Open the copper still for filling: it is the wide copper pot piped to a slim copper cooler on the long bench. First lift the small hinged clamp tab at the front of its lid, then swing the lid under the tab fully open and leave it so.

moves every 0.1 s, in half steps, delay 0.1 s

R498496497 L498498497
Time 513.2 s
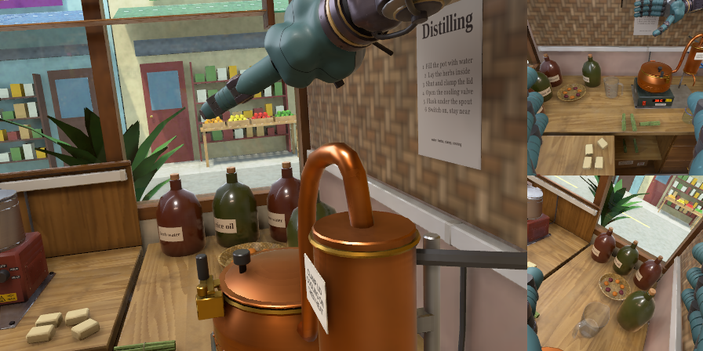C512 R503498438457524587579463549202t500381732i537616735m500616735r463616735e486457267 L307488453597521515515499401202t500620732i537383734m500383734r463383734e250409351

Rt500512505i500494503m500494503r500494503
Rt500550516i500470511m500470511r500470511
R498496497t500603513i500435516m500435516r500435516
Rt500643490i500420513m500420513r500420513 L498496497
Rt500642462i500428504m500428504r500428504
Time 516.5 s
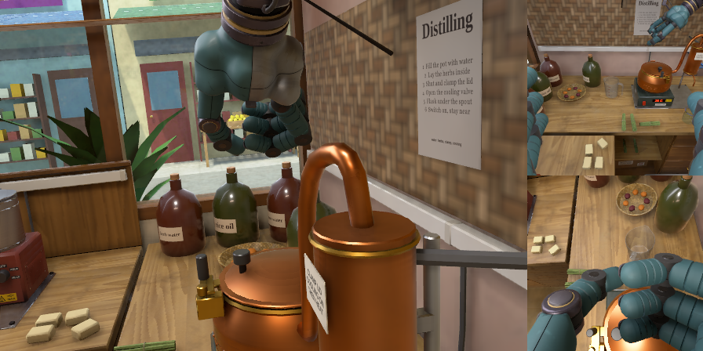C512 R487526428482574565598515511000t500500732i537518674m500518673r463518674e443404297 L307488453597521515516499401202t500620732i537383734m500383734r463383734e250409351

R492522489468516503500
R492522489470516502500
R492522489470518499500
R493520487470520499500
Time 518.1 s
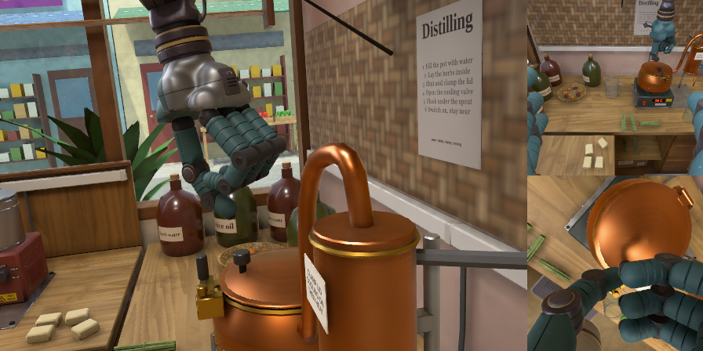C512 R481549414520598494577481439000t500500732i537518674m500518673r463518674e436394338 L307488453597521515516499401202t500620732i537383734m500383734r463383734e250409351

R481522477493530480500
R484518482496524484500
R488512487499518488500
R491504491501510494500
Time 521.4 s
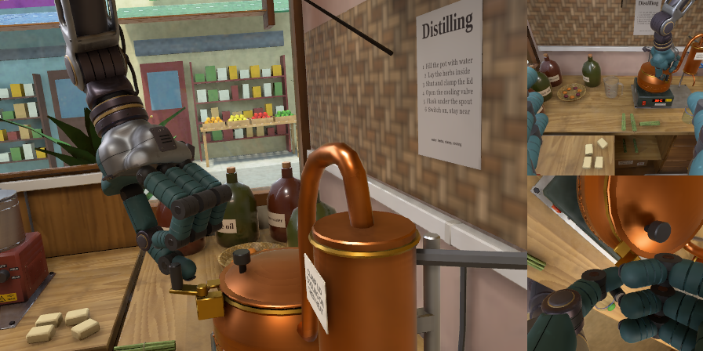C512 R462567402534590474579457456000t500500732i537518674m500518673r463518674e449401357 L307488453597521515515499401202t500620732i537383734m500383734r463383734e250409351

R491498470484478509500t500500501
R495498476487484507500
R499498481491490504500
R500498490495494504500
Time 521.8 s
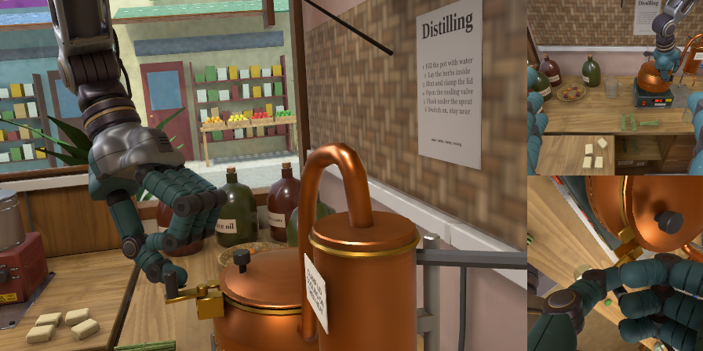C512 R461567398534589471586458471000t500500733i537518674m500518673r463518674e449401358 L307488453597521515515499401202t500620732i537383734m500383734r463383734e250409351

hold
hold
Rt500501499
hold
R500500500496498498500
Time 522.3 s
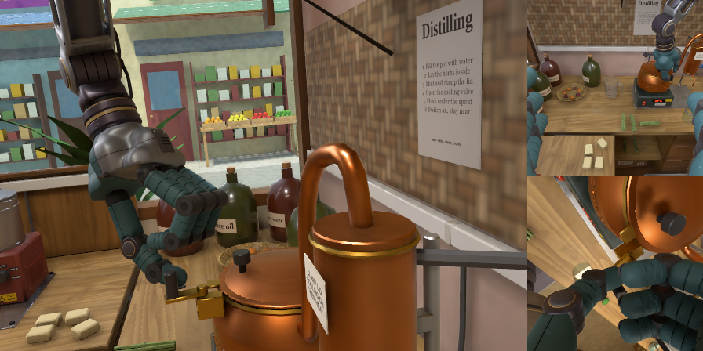C512 R461567398534589471587458473000t500500732i537518674m500518673r463518674e449401357 L307488453597521515515499401202t500620732i537383734m500383734r463383734e250409351

R497502510495494496500
R493506527495488494500
R494512539495484494500
R498526531493482493500
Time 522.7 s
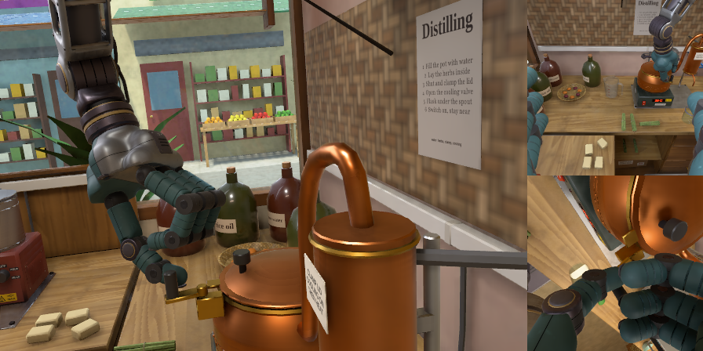C512 R460569402539587470587455480000t500500732i537518674m500518673r463518674e453405367 L307488453597521515515499401202t500620732i537383734m500383734r463383734e250409351

R505540514493482493500
R506546505494482492500t500499500e534548574
R507542500497484492500e529546565 L501496494
R513532498498486494500
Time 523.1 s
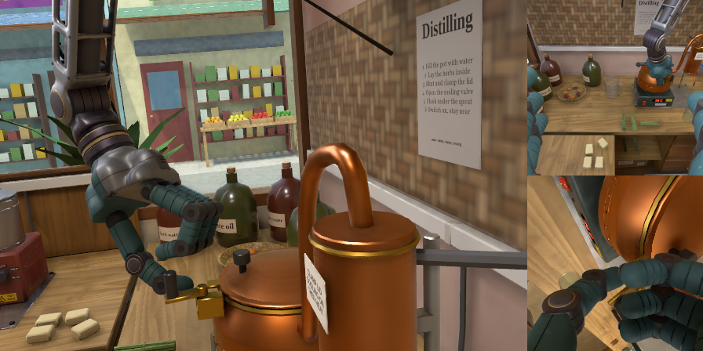C512 R461578405547583470586449494000t500500732i537518674m500518673r463518674e460415383 L307488454597521515516499401202t500620732i537383734m500383734r463383734e250409350

R519522496499490496500
R524510495500494497500
R524502495
R519498496500498500500t500501500
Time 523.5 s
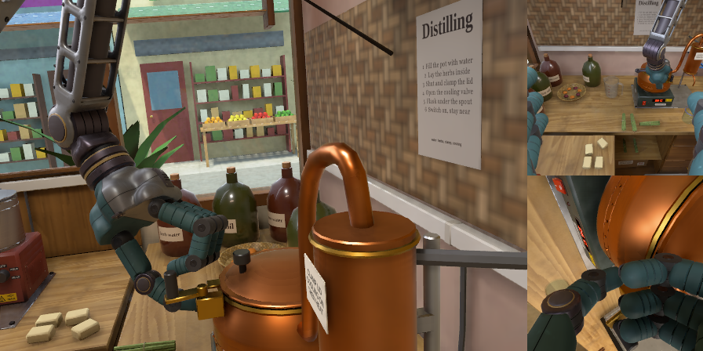C512 R466582405552581472584446501000t500499732i537518674m500518673r463518674e462418386 L307488453597521515515499401202t500620732i537383734m500383734r463383734e250409350

R515496497
R509490496502498499500
R505486496
R500482497
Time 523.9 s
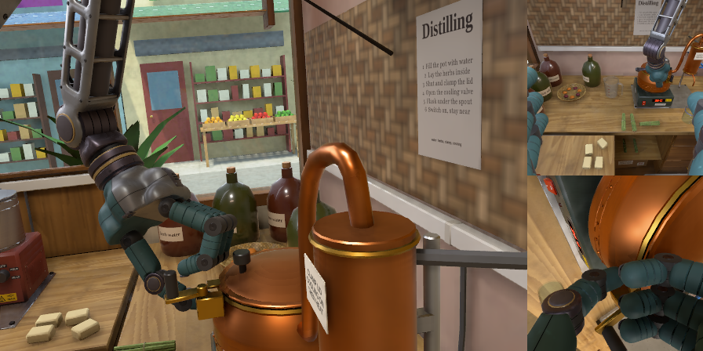C512 R469581405552581472584446502000t500500732i537518674m500518673r463518674e462416384 L307488453597521515515499401202t500620732i537383734m500383734r463383734e250409351

R500480497
R502478499
R503476498
R506468498502498499500
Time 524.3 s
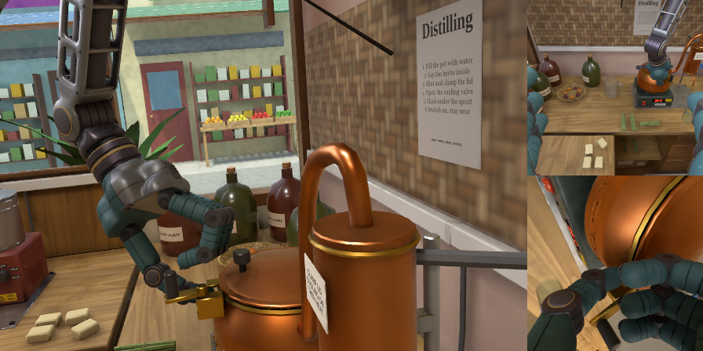C512 R469578405552581473584446502000t500498733i537518674m500518673r463518674e460413380 L307488453597521515515499401202t500620732i537383734m500383734r463383734e250409351

R509462499
R512452499502498499500t500503498
R517444500502498499500
R520434500503496498500t500504498
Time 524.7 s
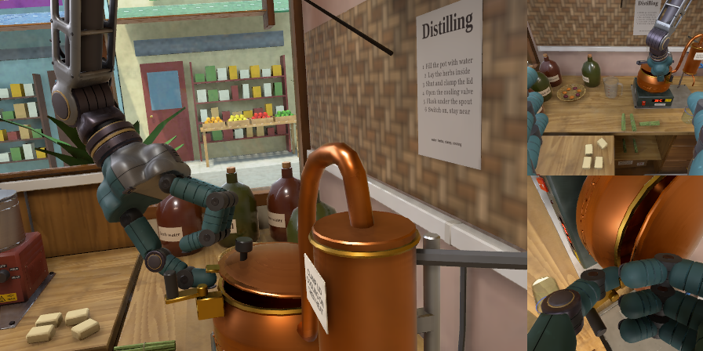C512 R471569405553581475584446502000t500498733i537518674m500518673r463518674e454406369 L307488453597521515515499401202t500620732i537383734m500383734r463383734e250409351

R524426500503496498500
R531418502503496498500t500505498
R540414504503496498500
R548414505505496496500
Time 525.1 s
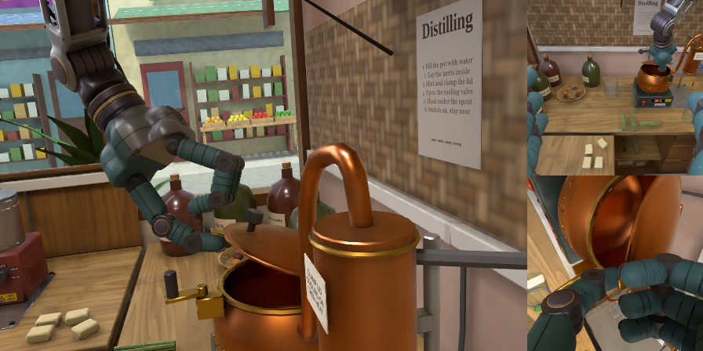C512 R477553406554582480584445504000t500499733i537518674m500518673r463518674e443397349 L307488453597521515515499401202t500620732i537383734m500383734r463383734e250409351

R555416505505496496500t500505498
R562420507505494494500
R566426507507494493500t500504498e459488453
R572432507507494490500e462492461
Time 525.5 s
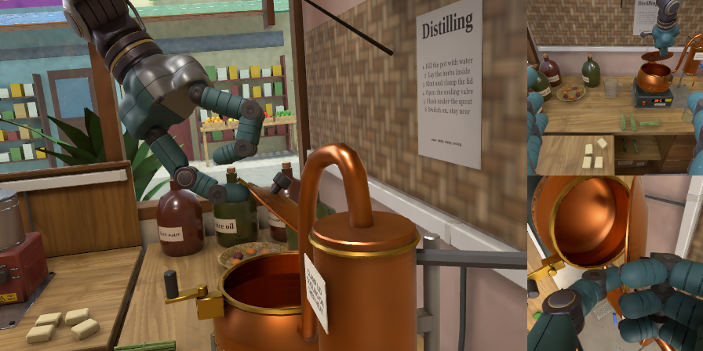C512 R490536408556581486583444505000t500501732i537518674m500518673r463518674e432393334 L307488453597521515515499401202t500620732i537383734m500383734r463383734e250409351

R577440508509492489500t500503498e469496468
R582448508510492490500
R585454508511492492500
R585466508511492492500
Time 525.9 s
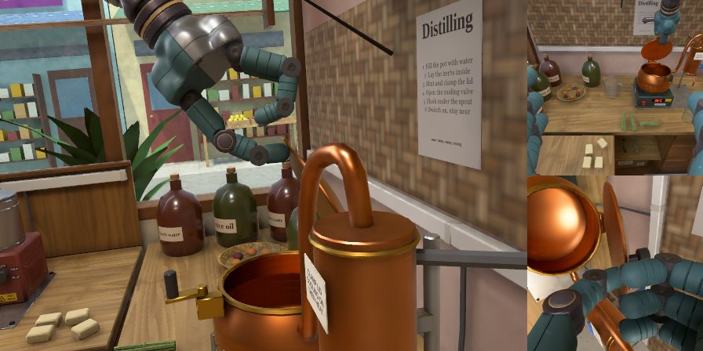C512 R507523411560579494580440505000t500502731i537518674m500518673r463518674e427393327 L307488453597521515515499401202t500620732i537383734m500383734r463383734e250409351

R579476507511494492500t500501499
R569484507511494492500
R559490507510494493500
R548494505508496494500
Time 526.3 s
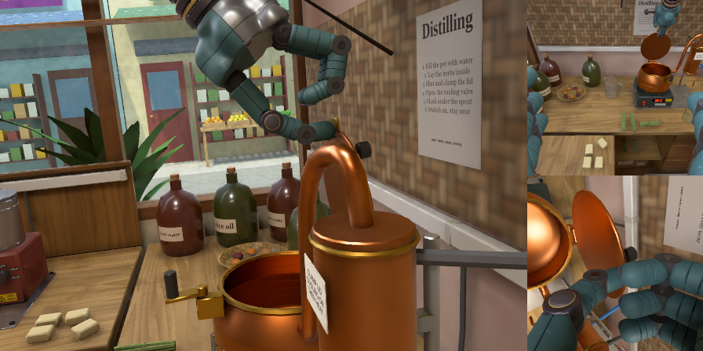C512 R524519414563578503577437505000t500502730i537518674m500518673r463518674e427393326 L307488453597521515515499401202t500620732i537383734m500383734r463383734e250409351

R540496504506496495500t500499501
R534498503506496495500
R527500503t500498501
R520500500503500498500
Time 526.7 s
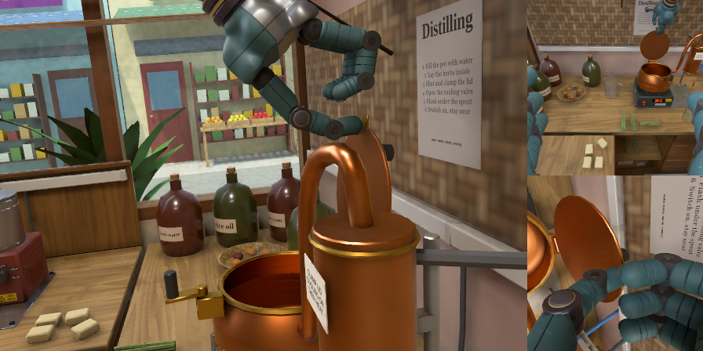C512 R533518415564576507576435504000t500501731i537518674m500518673r463518674e428393328 L307488453597521515515499401202t500620732i537383734m500383734r463383734e250409351

R514502499503500498500t500499501
R508502497t500499501
hold
hold
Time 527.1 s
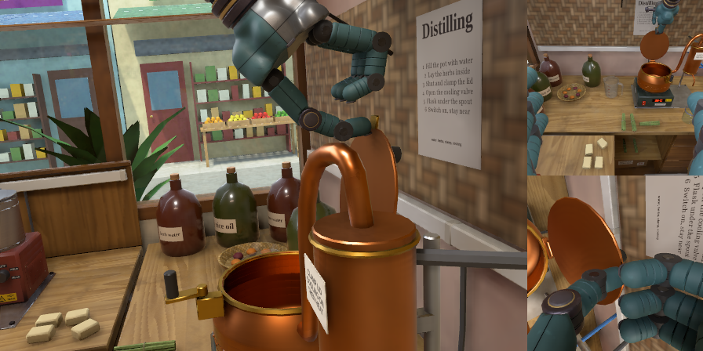C512 R535519415565576509576435503000t500500732i537518674m500518673r463518674e429393328 L307488453597521515515499401202t500620732i537383734m500383734r463383734e250409351

hold
R496500498500500500500
R486498498
R465492496
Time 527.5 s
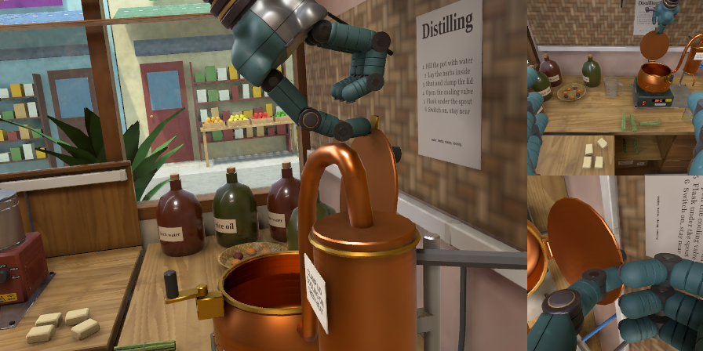C512 R534519415565575509575434503000t500500732i537518674m500518673r463518674e428393328 L307488453597521515515499401202t500620732i537383734m500383734r463383734e250409351

R445486495
R424480493
R409478494
R404478493
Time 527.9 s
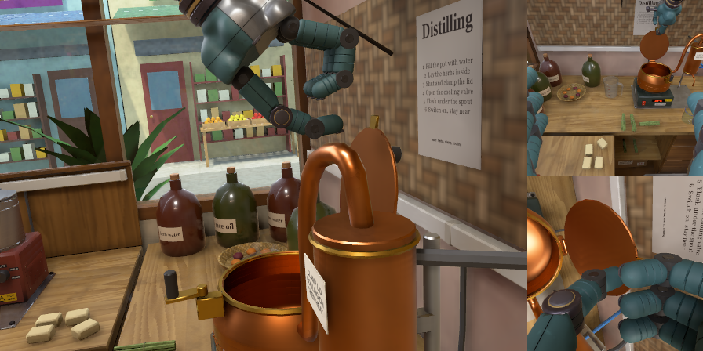C512 R519515415566575510575434503000t500500732i537518674m500518673r463518674e421393320 L307488453597521515515499401202t500620732i537383734m500383734r463383734e250409351

R409482494
R422484494
R438488496
R459492498
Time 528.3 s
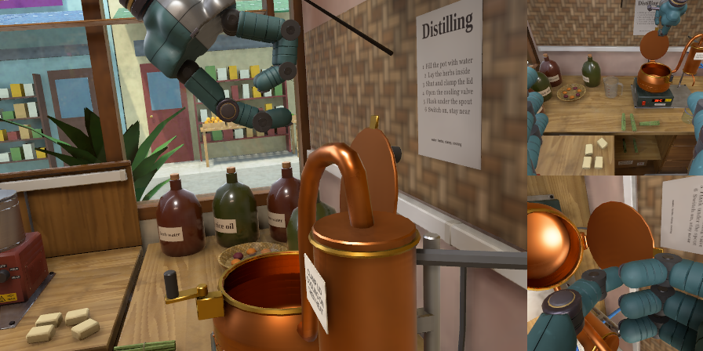C512 R501512414566574510574433503000t500500732i537518674m500518673r463518674e416393312 L307488453597521515515499401202t500620732i537383734m500383734r463383734e250409351

R476496498
R490498497
hold
hold
